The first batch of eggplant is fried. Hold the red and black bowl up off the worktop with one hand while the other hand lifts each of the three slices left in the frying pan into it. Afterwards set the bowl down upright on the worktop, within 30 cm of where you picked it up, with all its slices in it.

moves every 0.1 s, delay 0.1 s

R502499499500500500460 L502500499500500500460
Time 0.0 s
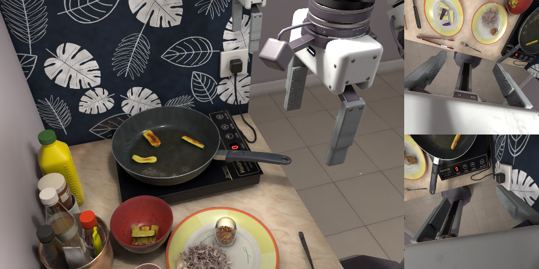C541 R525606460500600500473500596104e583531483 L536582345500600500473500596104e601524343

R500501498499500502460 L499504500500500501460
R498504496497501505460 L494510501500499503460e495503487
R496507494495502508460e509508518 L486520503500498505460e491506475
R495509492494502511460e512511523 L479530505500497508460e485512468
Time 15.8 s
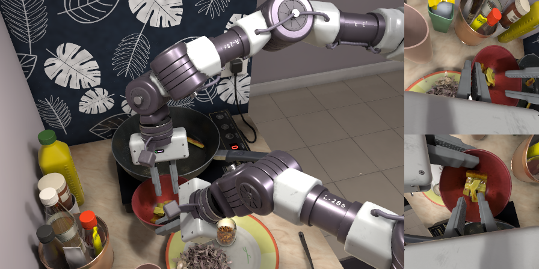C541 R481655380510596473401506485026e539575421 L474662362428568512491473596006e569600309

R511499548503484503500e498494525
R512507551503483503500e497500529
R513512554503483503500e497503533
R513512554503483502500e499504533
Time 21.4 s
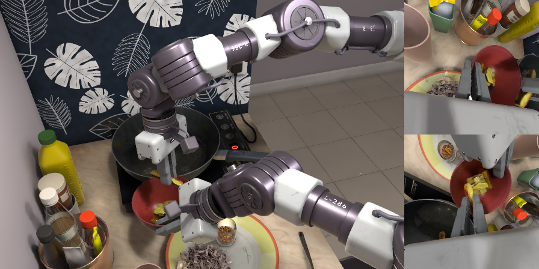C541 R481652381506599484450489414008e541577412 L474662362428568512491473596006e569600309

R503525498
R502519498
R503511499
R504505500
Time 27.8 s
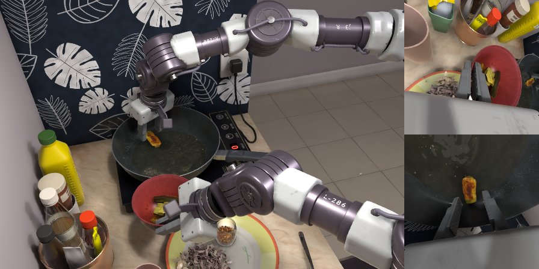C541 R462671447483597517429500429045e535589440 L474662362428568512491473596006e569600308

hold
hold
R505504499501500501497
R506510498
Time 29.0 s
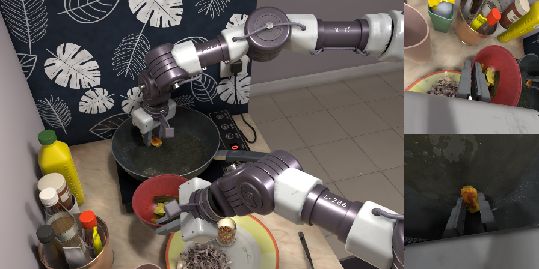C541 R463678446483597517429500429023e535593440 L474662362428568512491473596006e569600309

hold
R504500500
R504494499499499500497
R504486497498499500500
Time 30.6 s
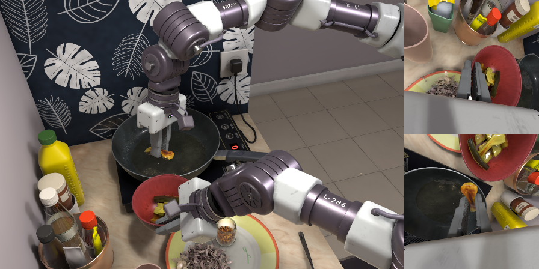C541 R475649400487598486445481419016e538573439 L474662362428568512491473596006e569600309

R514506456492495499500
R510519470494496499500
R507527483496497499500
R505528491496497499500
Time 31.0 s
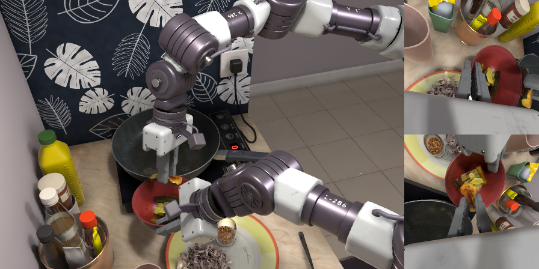C541 R480651381490596475450473417016e538576434 L474662362428568512491473596006e569600309

R503523496
R503516498498499500500
R503508498
hold
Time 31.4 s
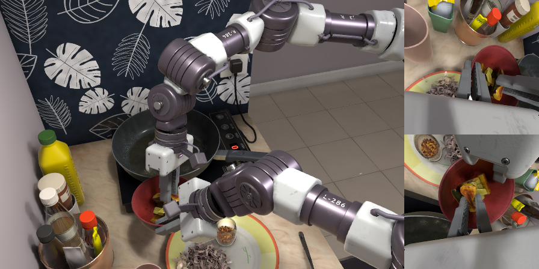C541 R481662379492595471453471417016e536583435 L474662362428568512491473596006e569600309

hold
hold
hold
hold
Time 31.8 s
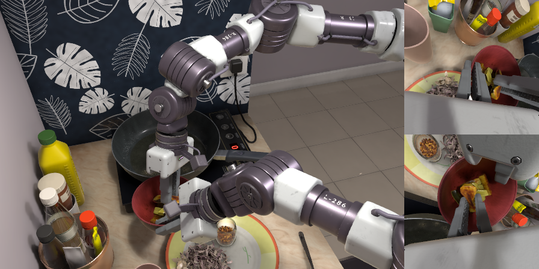C541 R481663378492595470453470417015e536583436 L474662362428568512491473596006e569600309

R501499501
R500499501
hold
hold
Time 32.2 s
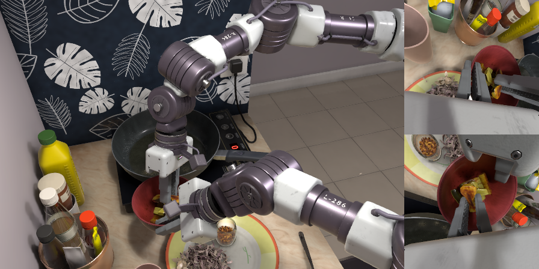C541 R480662379492595470453470417015e536583435 L474662362428568512491473596006e569600309

hold
R503499500500500500517
hold
hold
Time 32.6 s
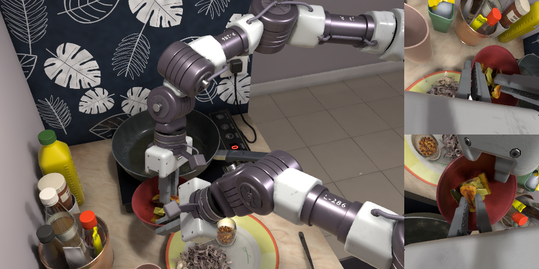C541 R480663379492595470453470417017e536583435 L474662362428568512491473596006e569600309

hold
hold
hold
R502496501
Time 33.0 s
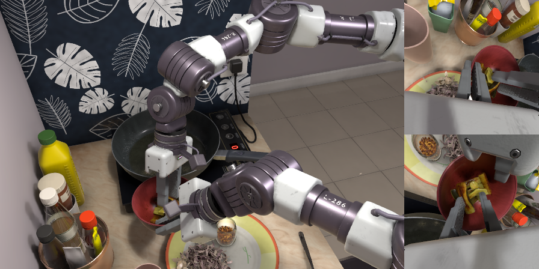C541 R480662379493595470453470417032e536583435 L474662362428568512491473596006e569600309

R502489502
R502479506
R502467514
R501462524 L501498500501499500500
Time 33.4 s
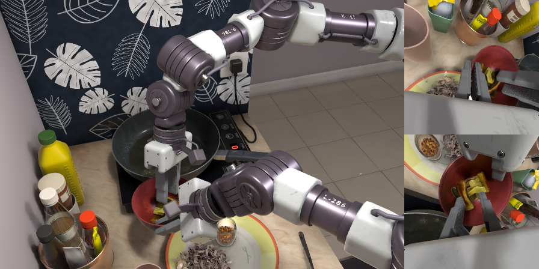C541 R480658380492595470453470417032e536581436 L474662362428568512491473596006e569600309

R500468537 L499498499501496500500
R499478547500500500528 L495499499500492500500
R498487551 L490502500500487500500
R498492548 L487506499500484500500
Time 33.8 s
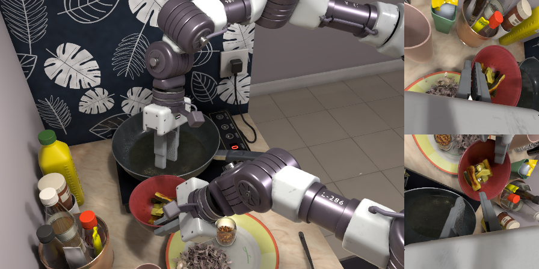C541 R479645394492595470453470417032e539573446 L473662361427568508485473595006e568600311

R500495534 L486511498501483501500
R501496519 L489517497501484501500
R503498507 L494525497501488501500
L497528497500493501500e499517527
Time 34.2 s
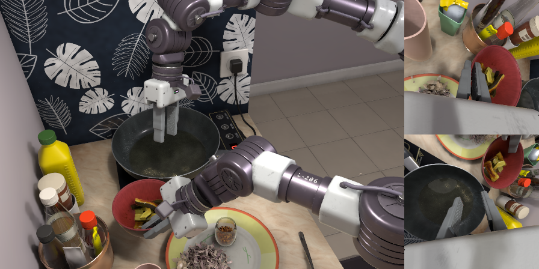C541 R478643410492595470453470417045e540571456 L467667361427568491464472589006e565605326

Re499499494 L500526498
L501518500
L503513500501500500500
L503508499
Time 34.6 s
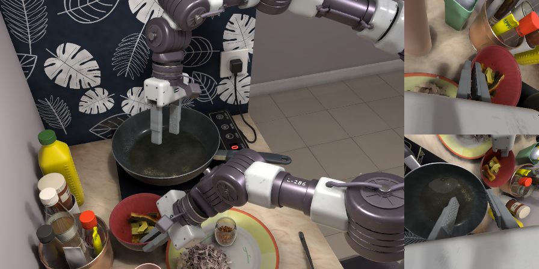C541 R478643410492595470453470417060e541570456 L465678361428568487458473587006e565610332

hold
hold
L502500499
hold
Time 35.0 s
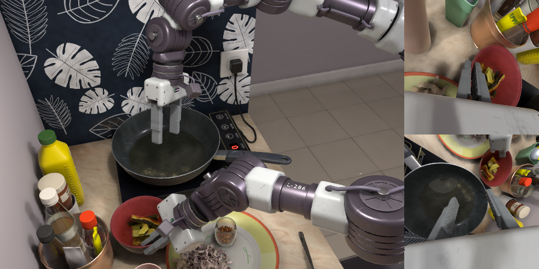C541 R478643410492595470453470417060e541571456 L465680361428568487458472586006e565612332

hold
hold
R502500499
R502500498
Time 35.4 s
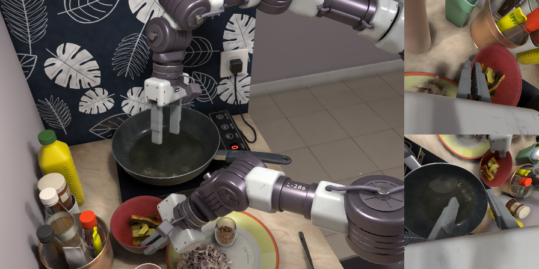C541 R478643410492595470453470417060e541571456 L465680361428568487458472586006e565612333

hold
hold
hold
L502498499
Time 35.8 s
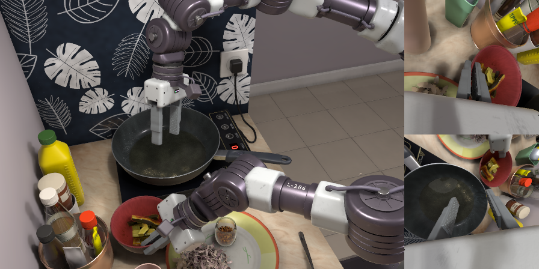C541 R478643410492595470453470417060e541571455 L465680361428568487458472586006e565612333

hold
hold
hold
L502499499500500500524
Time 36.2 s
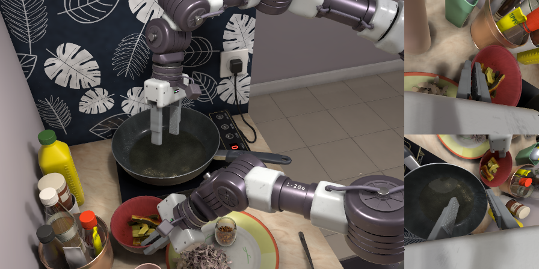C541 R478643410492595470453470417060e541571456 L465680361428568487458472586006e565612332

hold
hold
hold
hold
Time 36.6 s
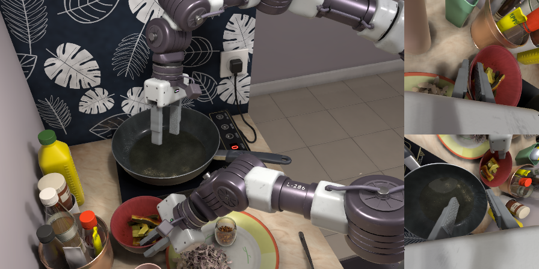C541 R478643410492595470453470417060e541571456 L465680361428568487458472586018e565612333

hold
L503497500500500501508
L506492499
L509485498e501500489
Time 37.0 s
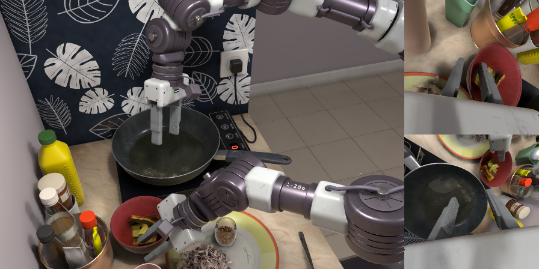C541 R478643410492595470453470417060e541571456 L465680361428568487458472586034e565612332

R502499499 L514475498
L520468498e502494482
L522460500e502494484
L524457502500500499518e502498490
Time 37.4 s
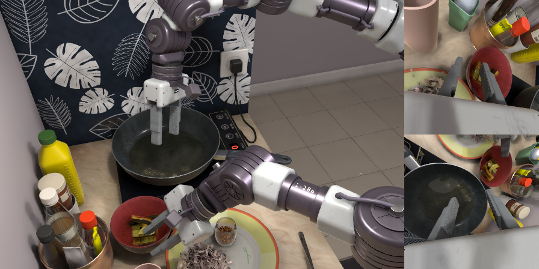C541 R478643409492595470453470417060e540571455 L470671360427568487458472586038e566610324

L524456503e501501496
L523459503e499496500
L518469503e498493504
L512479502
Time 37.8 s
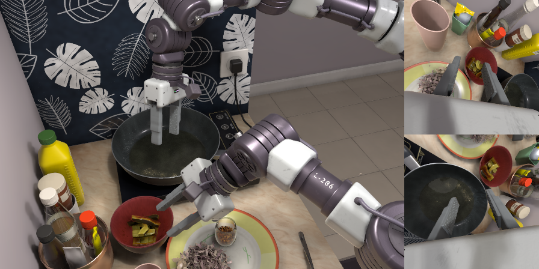C541 R478643410492595470453470417060e541571455 L480653361428568488459472587050e566609320

L507490501
hold
hold
hold
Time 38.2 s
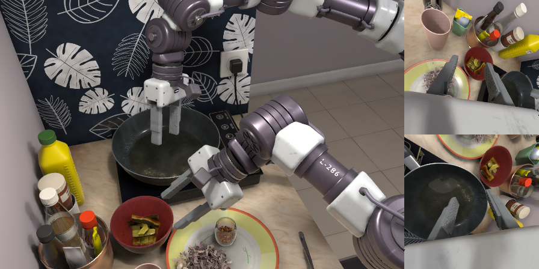C541 R478643410492595470453470417060e540571455 L482648362428568487458472587056e566607321

hold
hold
hold
hold
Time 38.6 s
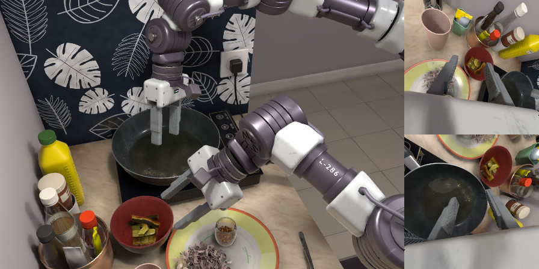C541 R478643410492595470453470417060e540571455 L482648362428568487458472587056e566607321

hold
hold
hold
hold
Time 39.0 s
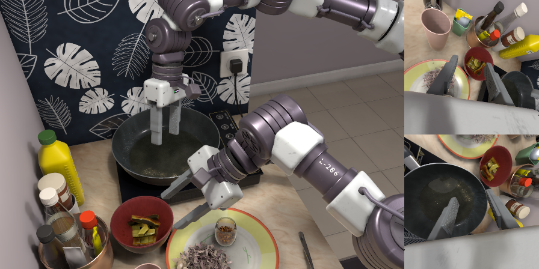C541 R478643410492595470453470417060e541571455 L482648362428568487458472587056e566607321

hold
hold
hold
hold
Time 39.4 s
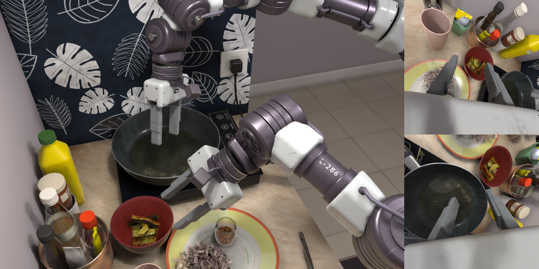C541 R478643410492595470453470417060e541571455 L482648362428568487458472587056e566607321

hold
hold
hold
hold
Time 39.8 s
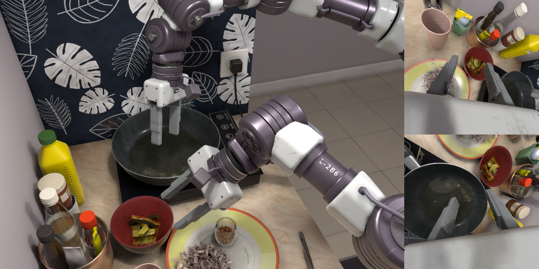C541 R478643410492595470453470417060e541571455 L482648362428568487458472587056e566607321

done
